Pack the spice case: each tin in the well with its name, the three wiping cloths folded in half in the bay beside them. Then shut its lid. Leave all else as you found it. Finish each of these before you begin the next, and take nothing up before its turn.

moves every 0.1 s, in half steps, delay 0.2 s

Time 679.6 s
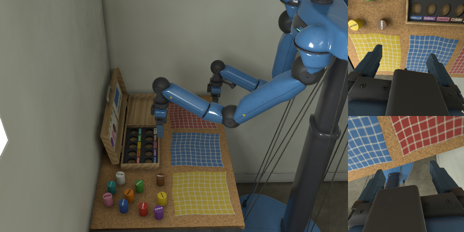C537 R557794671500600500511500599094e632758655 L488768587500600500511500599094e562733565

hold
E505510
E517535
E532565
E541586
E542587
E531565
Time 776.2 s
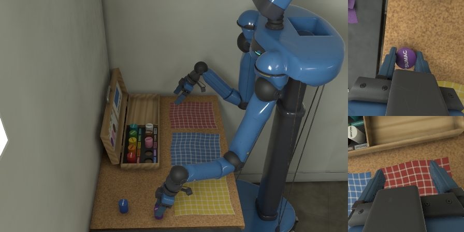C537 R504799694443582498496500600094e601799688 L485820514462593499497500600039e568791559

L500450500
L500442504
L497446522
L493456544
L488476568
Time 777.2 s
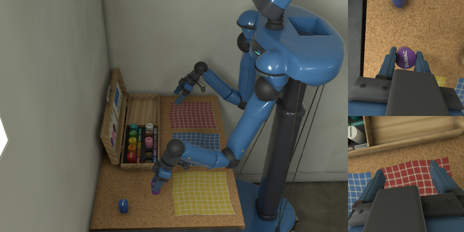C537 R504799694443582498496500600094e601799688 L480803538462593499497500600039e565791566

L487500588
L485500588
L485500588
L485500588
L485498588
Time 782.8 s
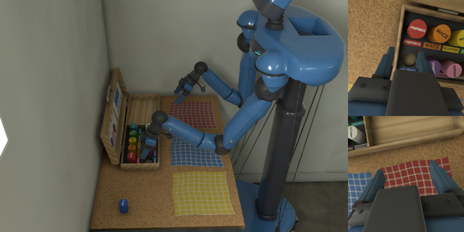C537 R504799694443582498496500600094e601798688 L462810586463593499497500600047e557789583

L479500413
L479498413
L479500413
L477498413
L479498413
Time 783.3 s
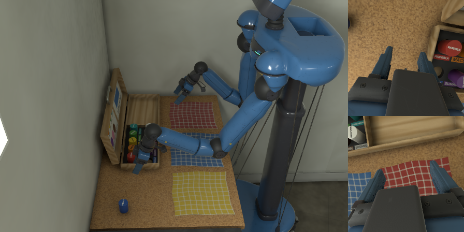C537 R504799694443582498496500600094e601798688 L455810559463593499498500600054e552785574

L479498413
L479500413
L479500413
L479498415
L479500419
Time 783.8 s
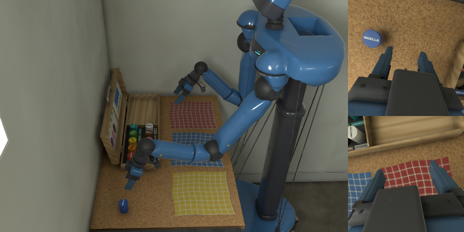C537 R504799694443582498496500600094e601799688 L450810538463593499498500600054e544778562

L484516433
L489530454
L495540476
L498540492
L500534500
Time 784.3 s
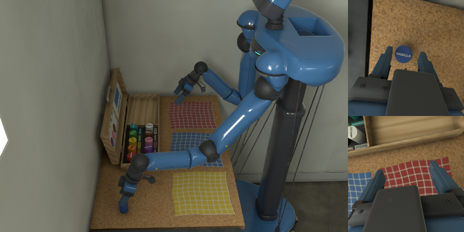C537 R504799694443582498496500600094e601798688 L446816522463593499498500600054e540772555

L500524502
L500512502
hold
hold
L502500500500498500496
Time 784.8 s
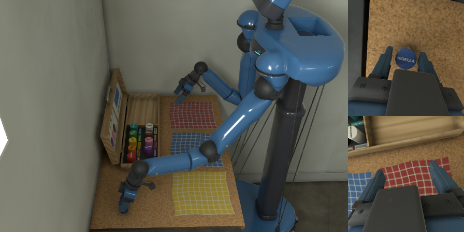C537 R504799694443582498496500600094e601798688 L446822522462593499497500600054e541773555

hold
L500500500500500500496
L500498500500500500496
hold
hold
hold
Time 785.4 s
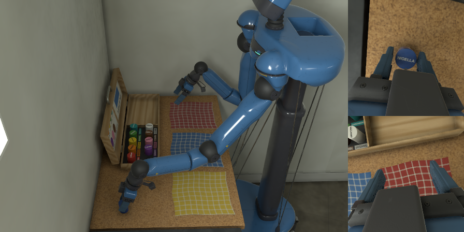C537 R504799694443582498496500600094e601798688 L446822522462593499497500600050e541773555

L500500502500500500496
hold
L500500500500500500496
hold
L502500500500500500496
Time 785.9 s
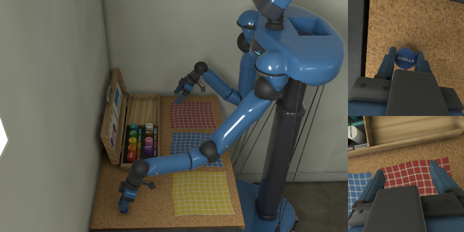C537 R504799694443582498496500600094e601798688 L446822522462593499497500600040e541773555

hold
L500500500500500500496
L500500500500500500505
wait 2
L500490500
L500478500
L500462500
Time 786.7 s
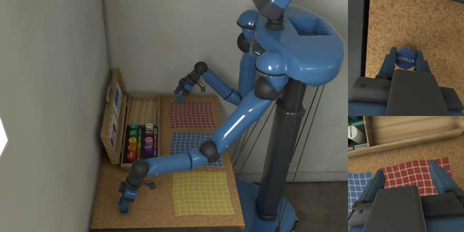C537 R504799694443582498496500600094e601799688 L446821522463593499497500600039e541773555

L500450500
L500438502
L502434508
L511450536
L522472567
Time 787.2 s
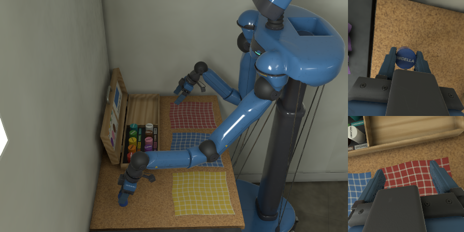C537 R504799694443582498496500600094e601798688 L446807523462593499497500600039e540772555

L527490583
L527498589
L527500589
L527500589
L527500589
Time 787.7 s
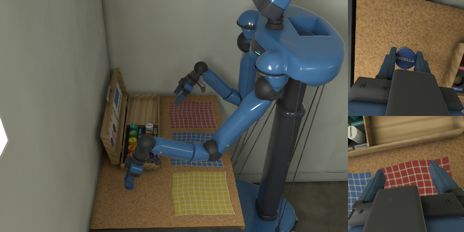C537 R504799694443582498496500600094e601799688 L453803544462593498496500600039e546780566

L527500589
L527502589
L527500587
L527500587
L527500587
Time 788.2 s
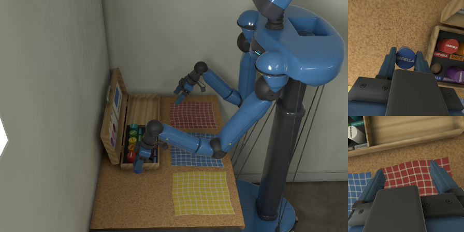C537 R504799694443582498496500600094e601799688 L461803571462593498496500600039e553786577

L529500589
L527502585
L522514571
L516526553
L509538528
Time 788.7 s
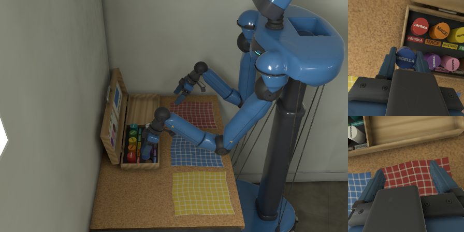C537 R504799694443582498496500600094e601798688 L468806593462593498496500600039e559790585

L504544508
L502538500
L500526500
L500512500
hold
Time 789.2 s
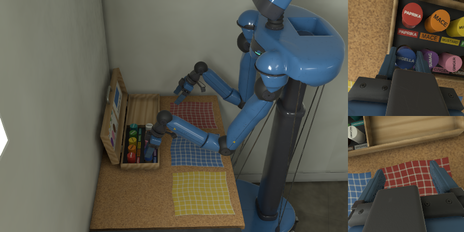C537 R504799694443582498496500600094e601799688 L469815596462593499496500600039e564792586

hold
L500498500
hold
L500502500
L500506500
L500508500
L500510500
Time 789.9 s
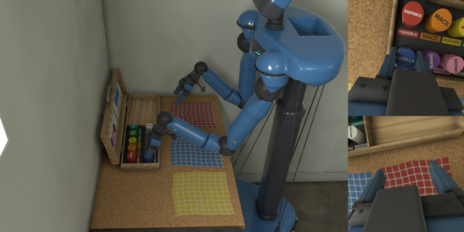C537 R504799694443582498496500600094e601798688 L469816596462593499497500600039e564792586

L500512500
L500512500
L502508500
L502506500
hold
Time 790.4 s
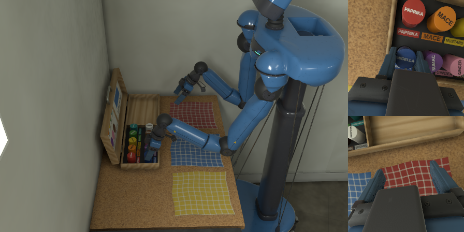C537 R504799694443582498496500600094e601798688 L469819596462593499497500600039e565792586

hold
hold
L500500500500500500510
L500500500500500500508
hold
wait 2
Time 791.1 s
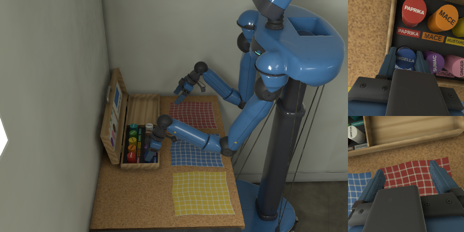C537 R504799694443582498496500600094e601798688 L469820596462593499497500600046e565792586

hold
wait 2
L500482500
L502460500
L508442500
L518434501
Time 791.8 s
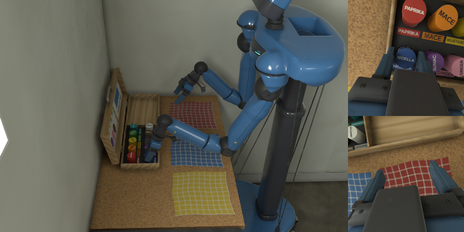C537 R504799694443582498496500600094e601798688 L469817596462593499497500600047e564792586

L532434499
L544440499
L542454501
L530466501
L516482501
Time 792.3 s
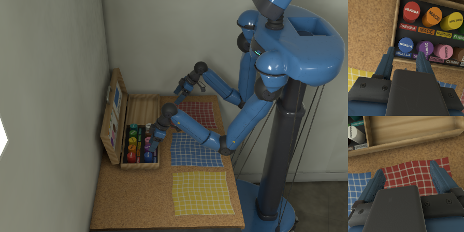C537 R504799694443582498496500600094e601798688 L478799596462592499497500600047e564792586

hold
hold
hold
R500498500 L500498498
R500488500e500490500 L500490498e498490500
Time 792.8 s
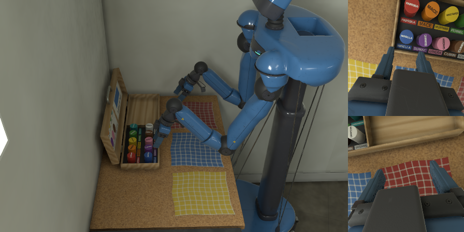C537 R504799694443582498496500600094e601798688 L480797596462593499497500600047e564792586

R500474500e502474500 L500474500e500474500
R500460500e500462500 L500458500e498460500
R502452500e496458500 L500450500e496456500
R502450500e494458500 L500450500e496456502
R500456500e500458500 L500458500e498458500
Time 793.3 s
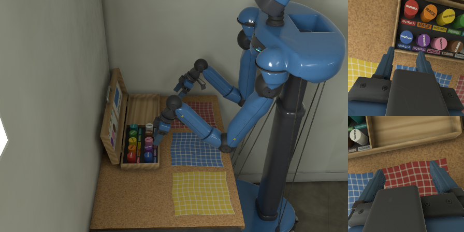C537 R504792694443582498496500600094e600791688 L480790596462593499497500600047e563784587

R500470500e510458498 L500470500e506462498
R500488500e510476498
L502498500
hold
hold
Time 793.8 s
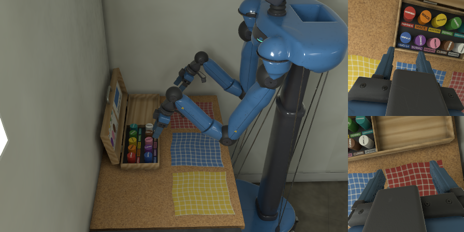C537 R504784694443582498496500600094e601783688 L480782596462593499497500600047e564777586

hold
R502500494498504500497 L506500500498504500500
R504502488496508500492 L514504500496510500500
R507506482494512498500 L524508503496514500500
R509510476492516498484 L530512503494518500500
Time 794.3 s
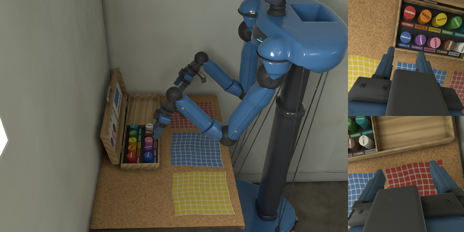C537 R504784693443582498498501600094e602783688 L481782596462593499499501600047e565777586

R511514468492520498500 L536516503492522500500
R513516462490524496489 L542518503492526498500
R515518458488528494500 L550522504492530498500
R517520457486532494491 L552524504490532498497
R519522457486532494500 L552526506490534496500
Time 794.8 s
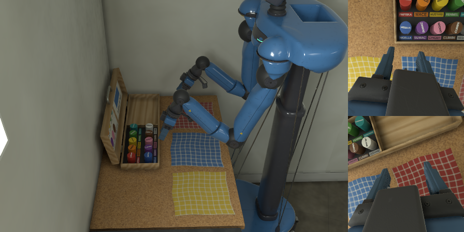C537 R507788685446584502517509598069e605783690 L490786597463593500520507598047e576781585

R519524459486532492494 L550526506490534496500
R519526461486532492500 L548528504490534496500
R519526461486532492494 L546528503490534494500
R519526463486532490500 L544528503492534494500
R519524465486532490497 L544526503492534494500
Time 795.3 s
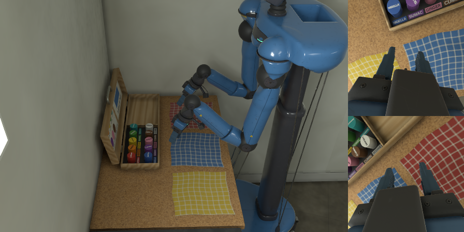C537 R512795674453588507548518586048e605783692 L504794598467594503550515585044e590783583

R519524467488530490500 L540528501492532494500
R521526469488530490500 L538528503492532494500
R521528471488532490500 L536528503492532494500
R521528473488532490500 L534528501492532494500
R521528475488530488500 L530528501492532492500
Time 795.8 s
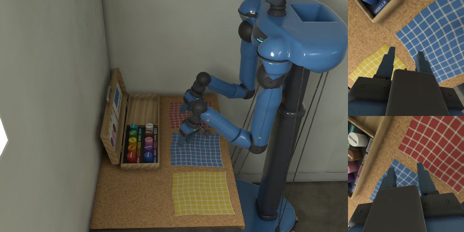C537 R518802664465593509573521565045e601783692 L516802599474596505575517563044e600784580

R523528475488530488500 L530530501494532492500
R523528477488532486500 L530530501494530490500
R523530477488530486500 L528530499492530490500
R525530479488530486500 L526530499492530488500
R525530481491530484500 L524530501492528486500
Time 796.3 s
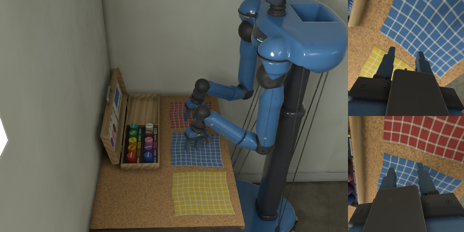C537 R525811657481598508592516535045e599784691 L525811599484599505593513534044e606783579

R523528483491526484500 L522526501494526488500
R518524485490524486500 L518524499494524488500
R516520489492520490500 L514522498494520490500
R514518492494516492500 L510516500496516492500
R510514494496512492500 L508512500498512494500
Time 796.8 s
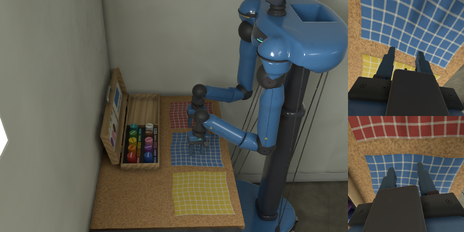C537 R531818652495600502599505510045e598784691 L530818599497600501599503510044e606783579

R506508496496508494500 L506508500498508496500
R504504498
hold
hold
hold
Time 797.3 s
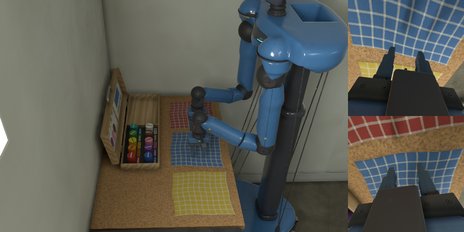C537 R532821651500600500600500503045e599784691 L531820599500600500600500503044e606783579

R500502500500502500500 L500504498500502500500
R502508500500504500500 L498510496500504500500
R502516500500508500500 L498518494500506500500
R504522502500508500500 L498522494500508500500
R504526502500508500500 L498526496500508500500
R502526502500506500500 L498526496500506500500
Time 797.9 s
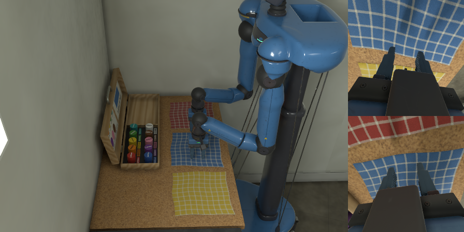C537 R533824651500600500600500499045e600784691 L531824598500600500600500499044e607783579

R502526500 L500526498
R500524500500502500500 L500524500
R500518500 L500518500
R500512500 L500512500
R500506500500500500497 L500506500
